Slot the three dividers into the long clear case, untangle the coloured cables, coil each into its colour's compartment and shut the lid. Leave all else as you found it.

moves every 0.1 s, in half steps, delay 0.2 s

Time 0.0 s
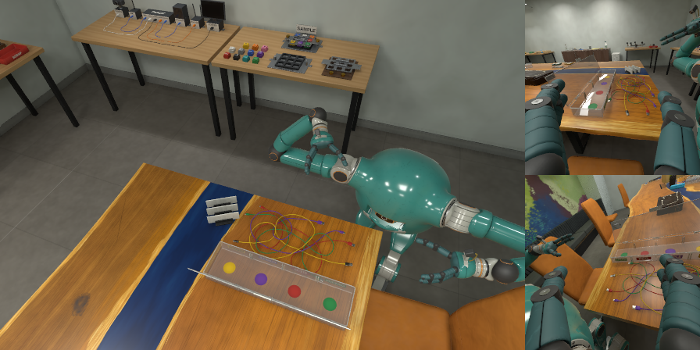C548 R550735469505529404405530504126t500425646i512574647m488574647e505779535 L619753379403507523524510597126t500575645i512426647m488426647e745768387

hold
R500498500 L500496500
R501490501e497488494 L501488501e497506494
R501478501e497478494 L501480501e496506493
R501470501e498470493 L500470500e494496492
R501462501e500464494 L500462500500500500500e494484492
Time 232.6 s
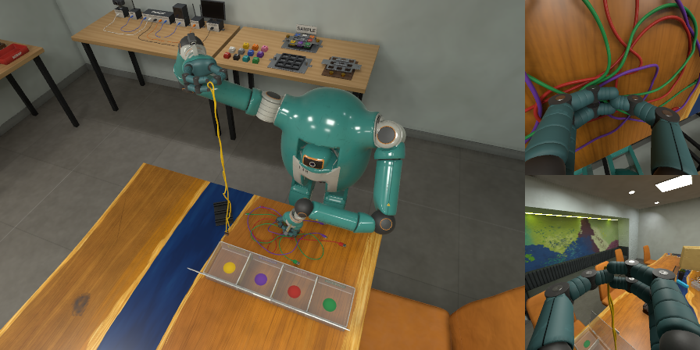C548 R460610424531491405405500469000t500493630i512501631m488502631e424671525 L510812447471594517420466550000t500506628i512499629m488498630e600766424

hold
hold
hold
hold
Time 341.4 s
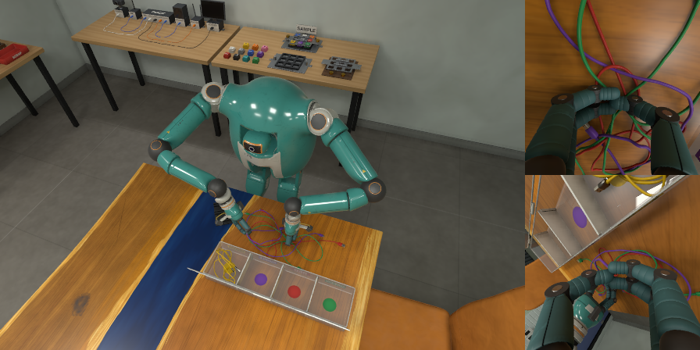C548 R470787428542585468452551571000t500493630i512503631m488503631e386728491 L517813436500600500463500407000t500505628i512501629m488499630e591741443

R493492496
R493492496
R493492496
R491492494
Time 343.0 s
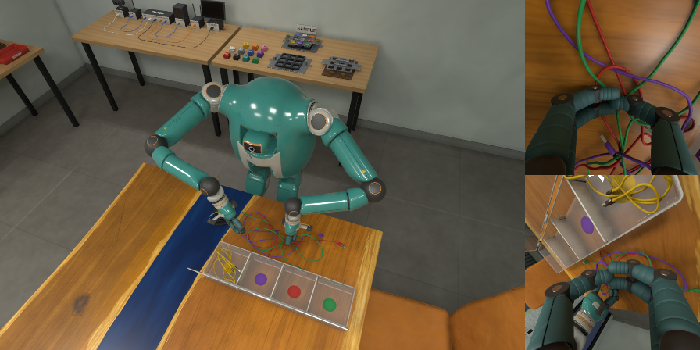C548 R464781426542585468452551571000t500493630i512503631m488503631e383724492 L517813436500600500463500407000t500505628i512501629m488499630e591741443

R497496497
R496492496
R496490496
R496490496
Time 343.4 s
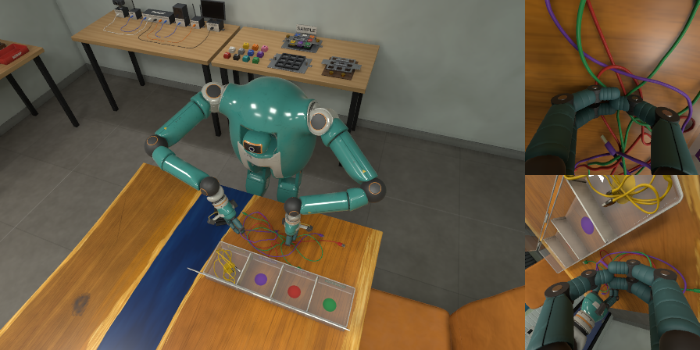C548 R464781425542585468452551571000t500493630i512503631m488503631e383723492 L517813436500600500463500407000t500505628i512501629m488499630e591741443

R496490496
R496490496
R496490496e499486499
R496490496
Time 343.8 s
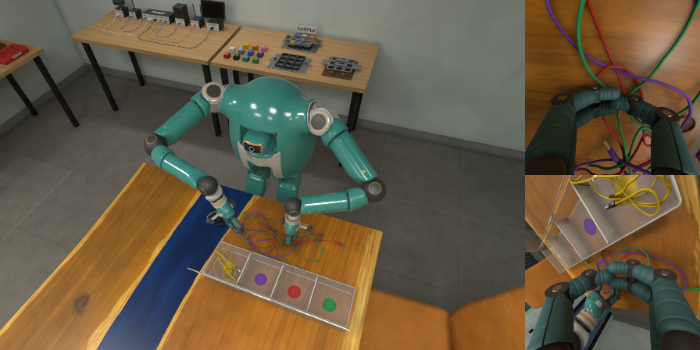C548 R463778425542585468452551571000t500493630i512503631m488503631e383722492 L517813436500600500463500407000t500505628i512501629m488499630e591741443

R496490496
R496492496
R494490494
R496492496
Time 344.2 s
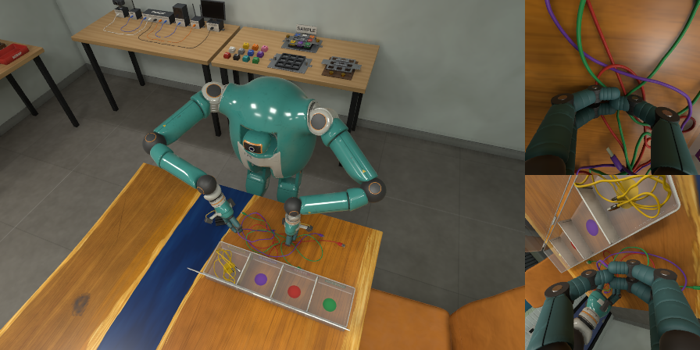C548 R462776424542585468452551571000t500493630i512503631m488503631e382720492 L517813436500600500463500407000t500505628i512501629m488499630e590741443

hold
hold
hold
R510514504
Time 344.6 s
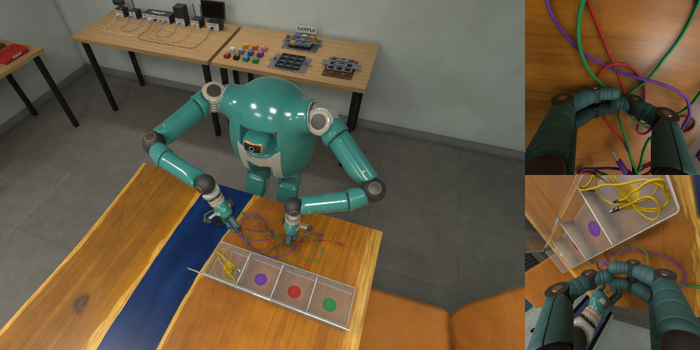C548 R462775423542585468452551571000t500493630i512503631m488503631e382719492 L517813436500600500463500407000t500505628i512501629m488499630e590741443

R520530511
R524540515
R524540515 L501504501
R523538514501500496500
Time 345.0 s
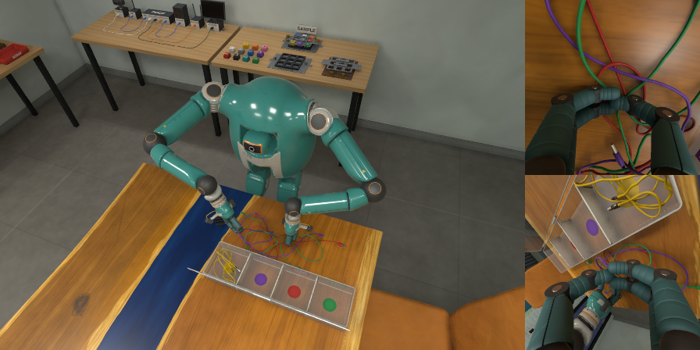C548 R464779425542585468452551571000t500493630i512503631m488503631e384723491 L517813436500600500463500407000t500505627i512501629m488499630e590741443

R521538512503498494500
R516540510507496490500
R511536508511496486500
R509532508511496486500
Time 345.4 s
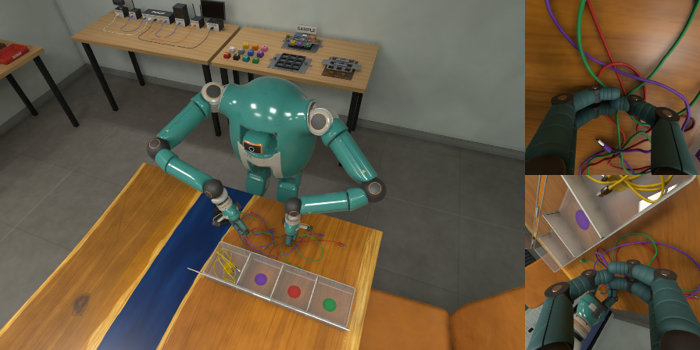C548 R469788428545584470452551571000t500493630i512503631m488503631e385729491 L517813436500600500463500407000t500505628i512501629m488499630e590741443

R509528506508496489500
R504516501504498493500
R500506500
hold
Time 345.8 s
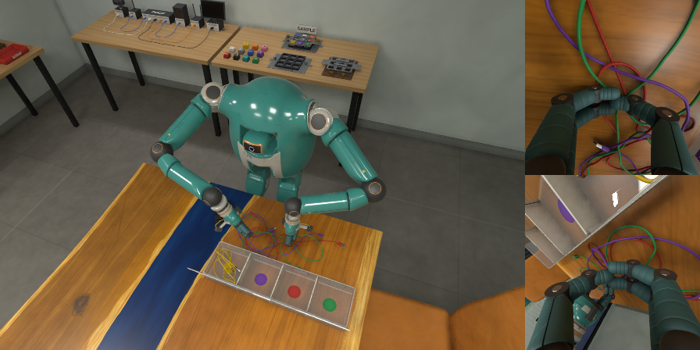C548 R471795429554581477455550574000t500493630i512503631m488503631e386734493 L517813436500600500463500407000t500505628i512501629m488499630e590741443

L501506501
hold
hold
hold
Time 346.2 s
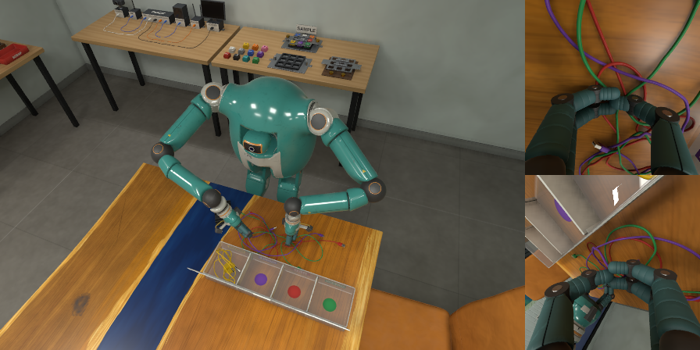C548 R471795429554581477455551574000t500493630i512503631m488503631e386734493 L517813436500600500463500407000t500505627i512501629m488499630e590741443

hold
R493502499503498497500 L500488500t500499500i500500499m500502499
R484502496504498493500 L497470500t500507502i500490502m500492501
R480502495503498491500 L493456499t500518503i500479502m500479501
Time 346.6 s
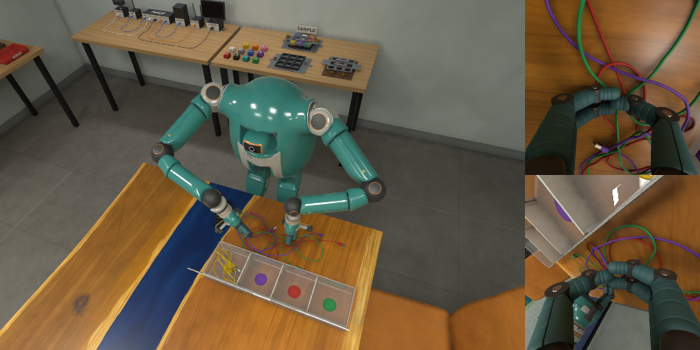C548 R471795430555581478455551574000t500493630i512503631m488503631e386735493 L517813437500600500463500407000t500505628i512501629m488499630e591740443

R479502496503498491500 L492450500t500524503i500476502m500474501
R479502496504498493500 L486454503500496500500i500479500
R480502495504498493500 L479462507500490500500t500510500
R480504495506496491500 L468472510501474501500
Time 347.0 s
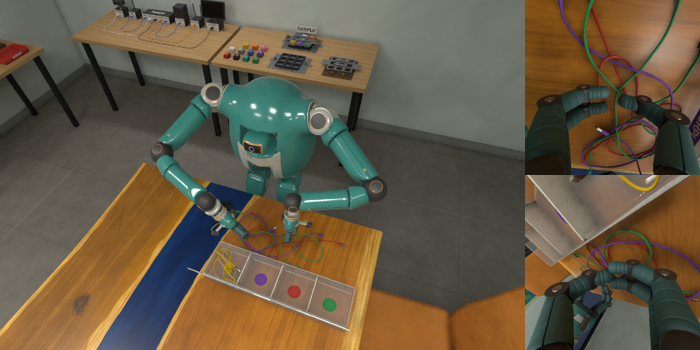C548 R467795429560578481457551575000t500493630i512503631m488503631e384737496 L516803436500600500463500407027t500524631i512481631m488478631e590736440

R482504496506496494500 L461482512501460501500i500497500
R484502496503498494500 L455490515501454499500t500500499
R486502497503500494500 L449494518501452499500
L448498519500450500500
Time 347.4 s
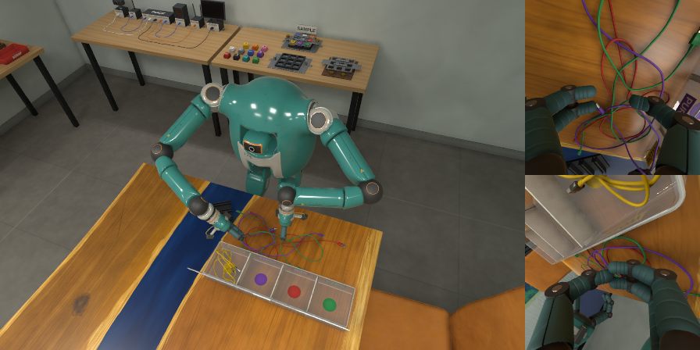C548 R463796428564575485458551575000t500493630i512503631m488503631e384739497 L508798439500600500485500401041t500530630i512472630m488472631e582739438

L449496518500452500500
L454496516501456501500
L458498515501460501500
L470500510500472500500
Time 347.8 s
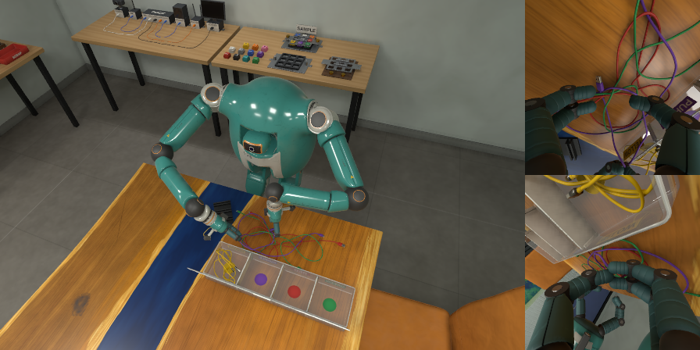C548 R461796428565574485459551576000t500493630i512503631m488503631e384739498 L497797443500600500521500402041t500530630i512471630m488471631e570746436

L483498506500484500500
L493500502
L499500501
hold
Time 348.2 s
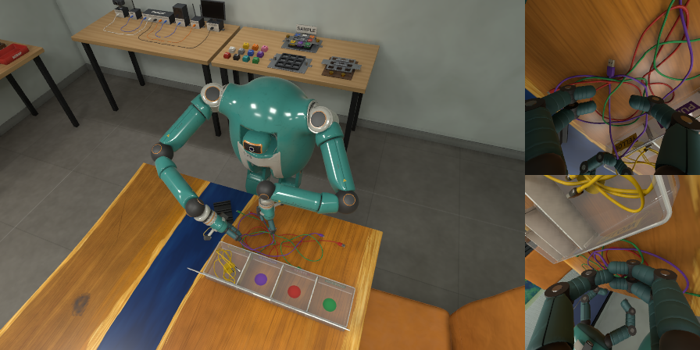C548 R461796428565574485459551576000t500493630i512503631m488503631e384739498 L491796445500600501539501408041t500530630i512471630m488471631e565748436

L500500500
L500504500
L500514500497500500500
L501526501494500497500
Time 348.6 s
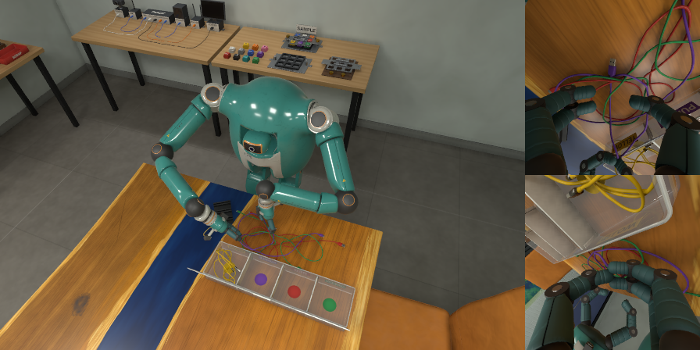C548 R461796428565574485459551576000t500493630i512503631m488503631e384739498 L491796445500600501539501408041t500530630i512471630m488471631e565748436

L501532504494500497500
L501534504494500497500
L500532503494500497500
L500528503496500499500
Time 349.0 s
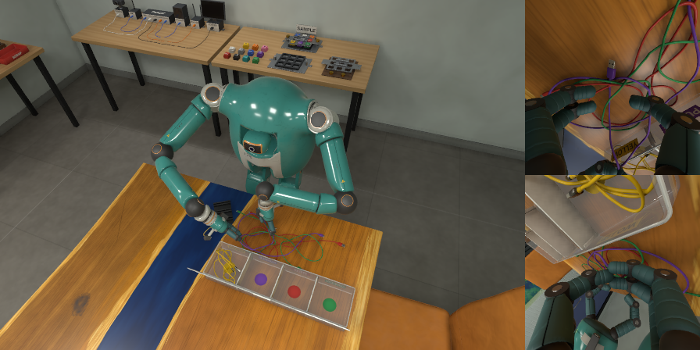C548 R461796428565574485459551576000t500493630i512503631m488503631e384739498 L492802445501600497539497408041t500530630i512471630m488471631e565751437

L500516500497500500500
L500506500
hold
hold
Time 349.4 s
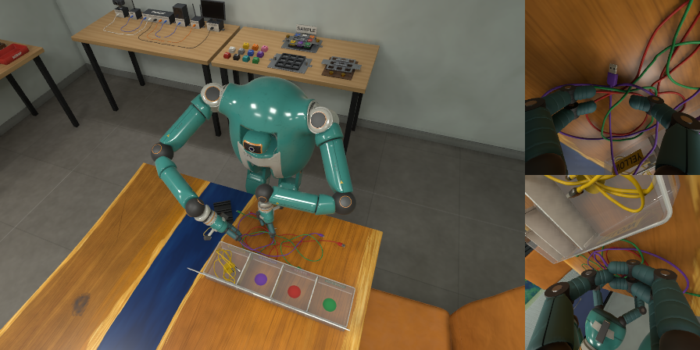C548 R461796428565574485459551576000t500493630i512503631m488503631e384739498 L492807445502600494539494408041t500530630i512471630m488471631e564752438

hold
L500504500
L500508500
L500510500
L500508500
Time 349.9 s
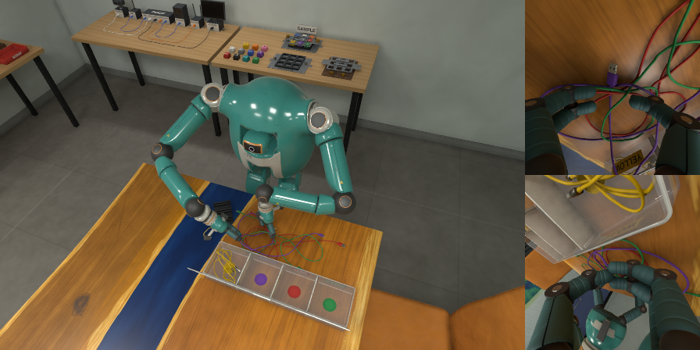C548 R461796428565574485459551576000t500493630i512503631m488503631e384739498 L492808445502600494539494408041t500530630i512471630m488471631e564753439

L500508500
L500510500
L500510500
L500510500
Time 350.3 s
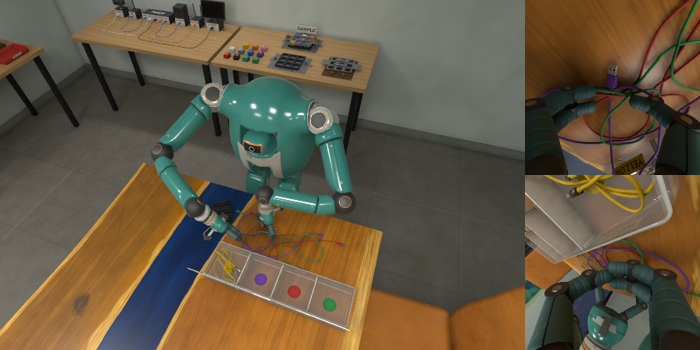C548 R461796428565574485459551576000t500493630i512503631m488503631e384739498 L492810445502600494539494408041t500530630i512471630m488471631e564753439

L500510500
L500508500
L500510500
L500500500
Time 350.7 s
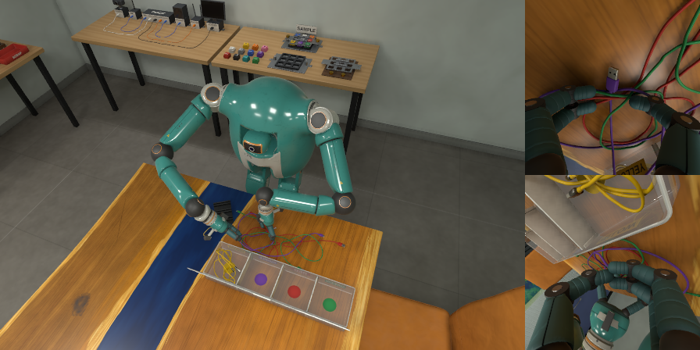C548 R461796428565574485459551576000t500493630i512503631m488503631e384739498 L492812445502600494539494408041t500530629i512472630m488472631e564754439

Lm500499500
Li500498502
hold
hold
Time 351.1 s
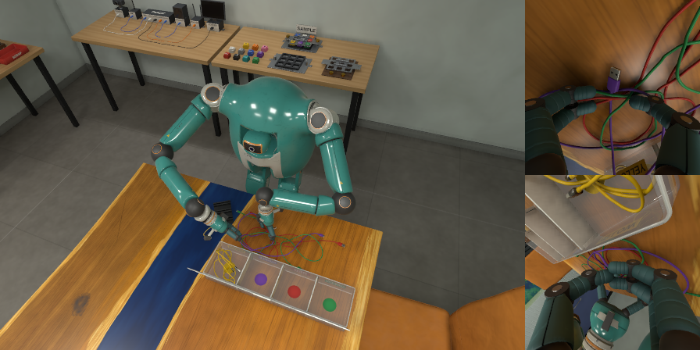C548 R461796428565574486459551576000t500493630i512503631m488503631e384739498 L492812445502600494539494408041t500530629i512472630m488471631e565754439

hold
hold
R496498499 Li500498501
R493496496
R490494496
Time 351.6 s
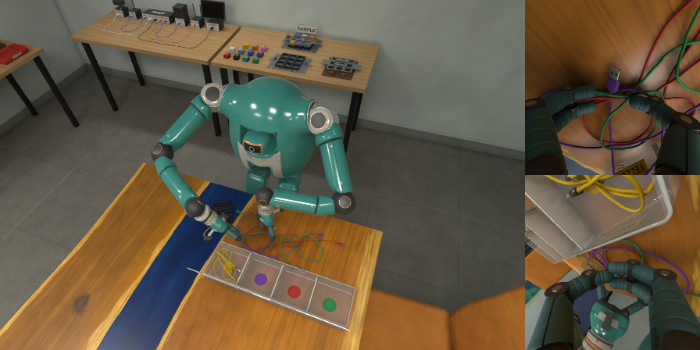C548 R461796428565574486459551576000t500493630i512503631m488503631e384739498 L492811445502600494539494408041t500530629i512472630m488471631e564754439

R490494496
R490496496 Li500497502
R490496496
R490494496
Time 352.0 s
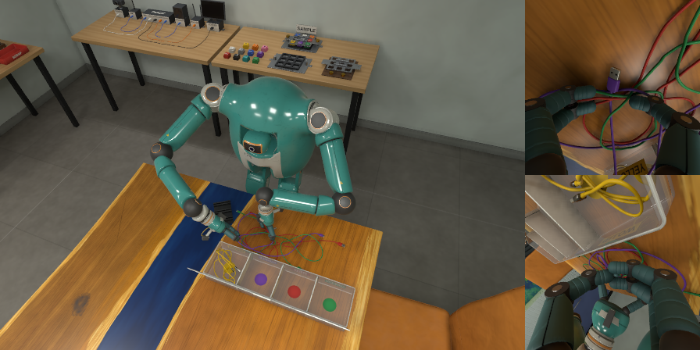C548 R459795427565574486459551576000t500493630i512503631m488503631e383738498 L492811445502600494539494408041t500530629i512472630m488471631e564754439

R490494496
R490496496 Li500497501
R490496496 Lt500501500
R490494496
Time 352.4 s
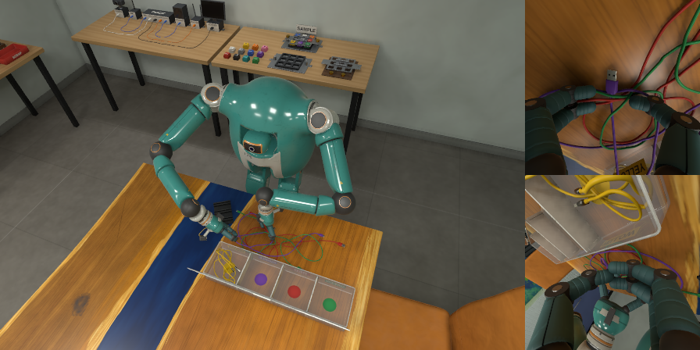C548 R457794426565574486459551576000t500493630i512503631m488503631e383738498 L492811445502600494539494408041t500530629i512472631m488471631e564754439

R490494496
R490494493
R490494493 L501502501i500496501
R490494496
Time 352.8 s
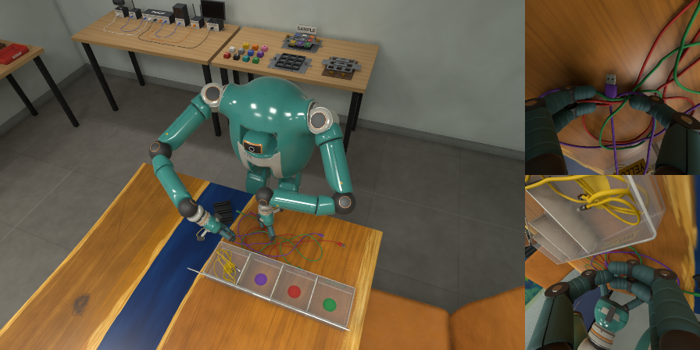C548 R455792425565574486459551576000t500493630i512503631m488503631e382737498 L491811445502600494539494408042t500530629i512471631m488471631e564754439

R503502503 L500500500
hold
Lt500501501
Li500498501
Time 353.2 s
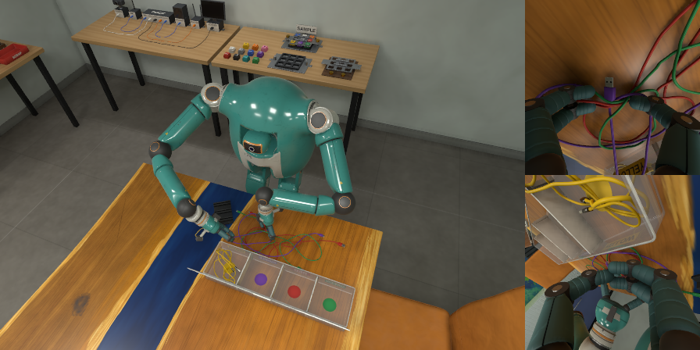C548 R455792425565574485459551576000t500493630i512503631m488503631e382737498 L491811445502600494539494408043t500530629i512470631m488471631e564754439

Li500499501
hold
R501494504501500499500
R507480513501498496500
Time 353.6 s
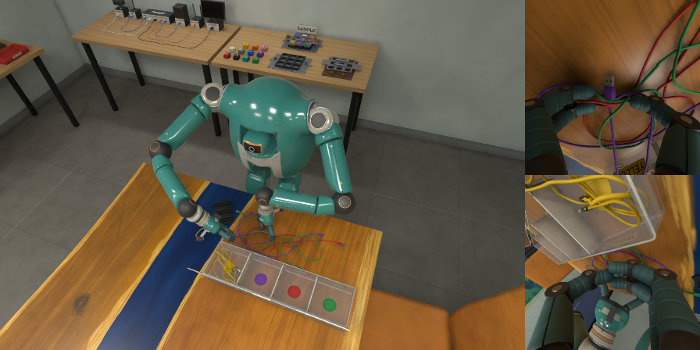C548 R455792425565574485459551576000t500493630i512503631m488503631e382737498 L491811445502600494539494408043t500530630i512470631m488471631e564754439

R513472518503498494500 Li500499500
R513470521503498494500
R514468520503498494500
R517470520503498494500 Li500500501
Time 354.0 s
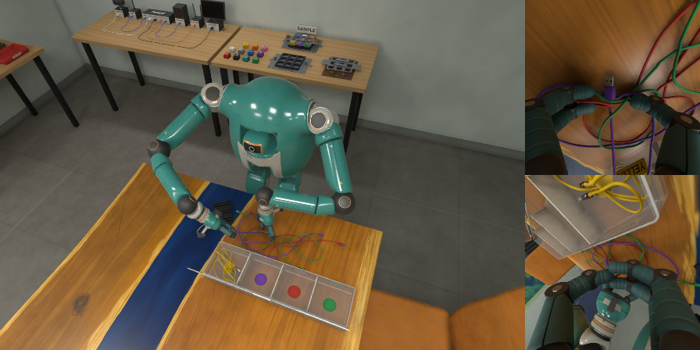C548 R457787428568572487460551576000t500493630i512503631m488503631e380736500 L491811445502600494539494408043t500531630i512470631m488471631e564754439

R517472517504498493500 Lt500499500
R519472515503498491500
R519474515501498493500
R516478512501498496500 Li500501500
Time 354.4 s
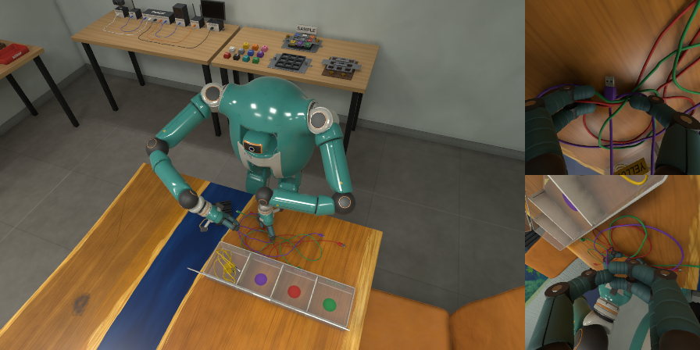C548 R462781432572569490462551577000t500493630i512503631m488503631e379735500 L491811446502600494539494408042t500530630i512470631m488471631e564754439

R511484508503498497500 Lt500501500
R504492504
R501498501
hold
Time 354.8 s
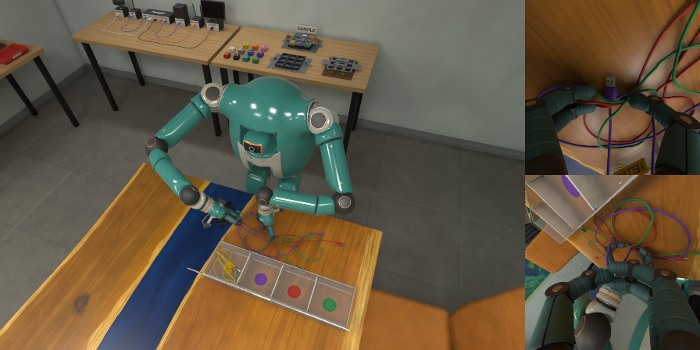C548 R464777434574567491462551577000t500493630i512503631m488501630e379734500 L491811446502600494539494408042t500530630i512471631m488471631e564754439

hold
R500498500 Li500500499
R497496500
R494494497
R494494497
R494492497 Lt500500499
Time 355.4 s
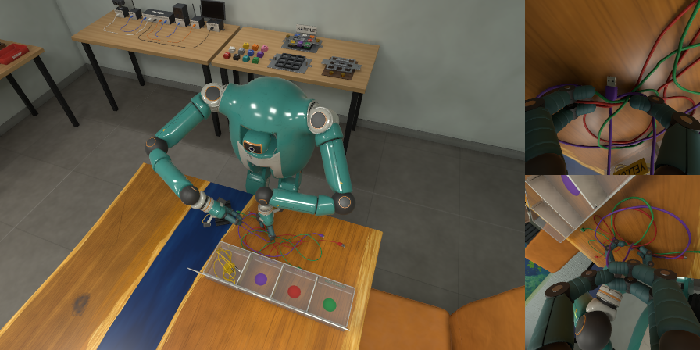C548 R464777434574567492462551577000t500493630i512503631m488501630e379733500 L491811445502600494539494408042t500530630i512471630m488471631e564754439

R494492497
R494494497
R494494497 Li500500501
R494492497 Lt500500501
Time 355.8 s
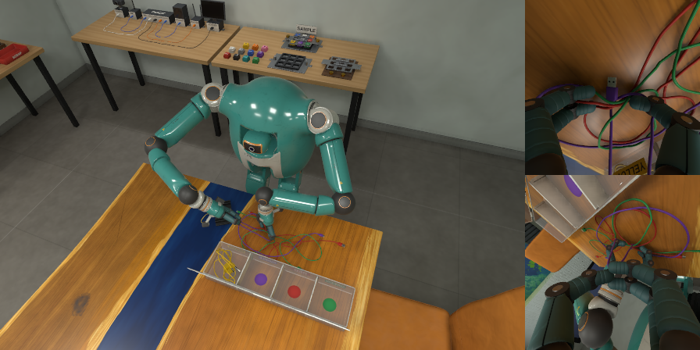C548 R463775434574567491462551577000t500493630i512503631m488501630e378733501 L491811445502600494539494408042t500530629i512471630m488471631e564754439

R494492497
R493494499
R493494499
R494492497
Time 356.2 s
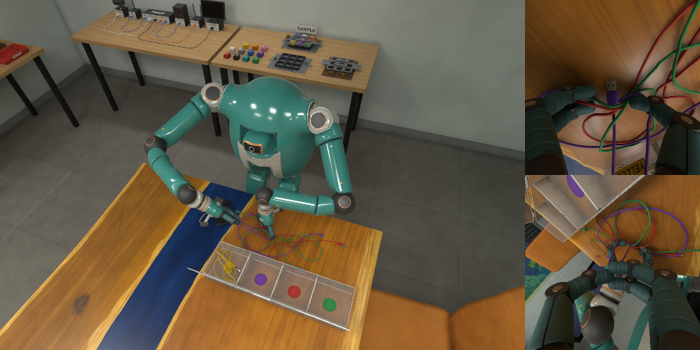C548 R462774433574567492462551577000t500493630i512503631m488501630e378732501 L491811445502600494539494408042t500530629i512471631m488471631e564754439

R494490497 Lt500501501
R500500500 L500500500
R501504501
Lt500501501
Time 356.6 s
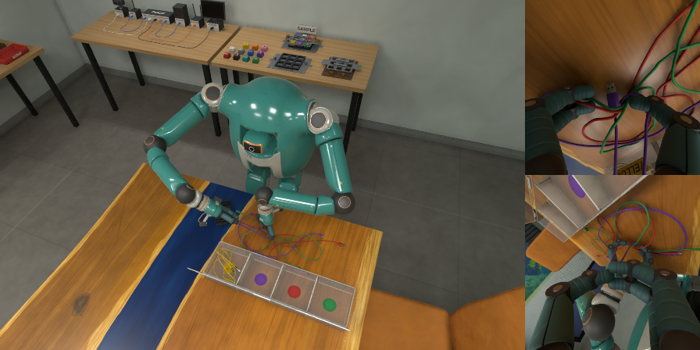C548 R461773433574567492462551577000t500494630i512503632m488501630e378731501 L491811445502600494539493408041t500530629i512471631m488471631e564754439

hold
hold
hold
R500510500
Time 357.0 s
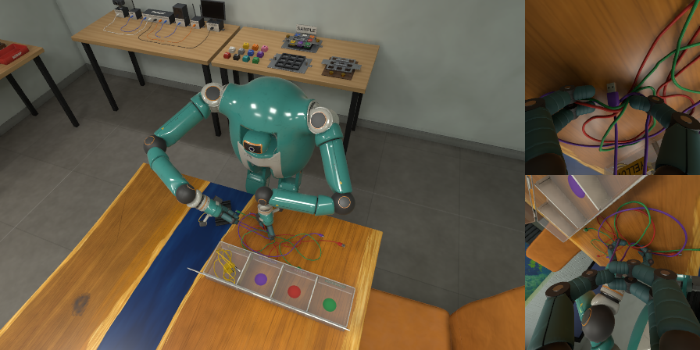C548 R461773433574567491462551577000t500494630i512503632m488501630e378732501 L491811445502600494539494408042t500530630i512471631m488471631e564754439

R503522500
R503528500
R501528501
R503524503 L500496500
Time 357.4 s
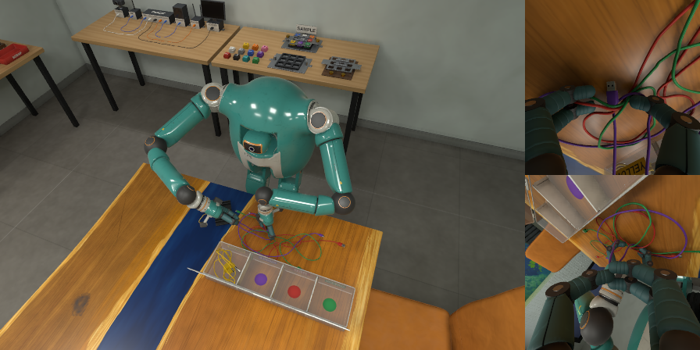C548 R461776433574567491462551577000t500494630i512503632m488501630e378734501 L491811445502600494539494408042t500530630i512471631m488471631e564754439

R504520501 L500494500
L500490500
L500486500
L500480500
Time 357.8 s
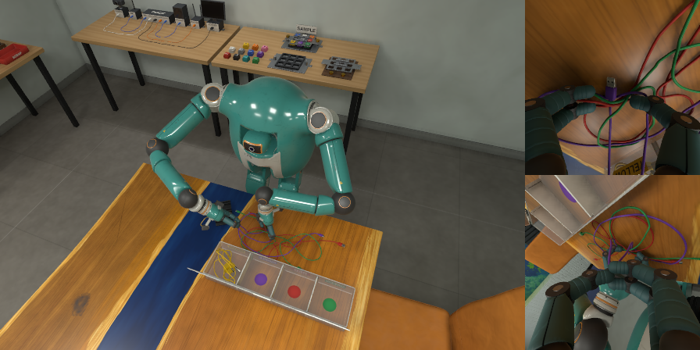C548 R462781433574567492462551577000t500494630i512503631m488501630e379736501 L491810445502600494539494408042t500531630i512471631m488471631e564753439

L500476500
L500472500
L500468500
L500468500
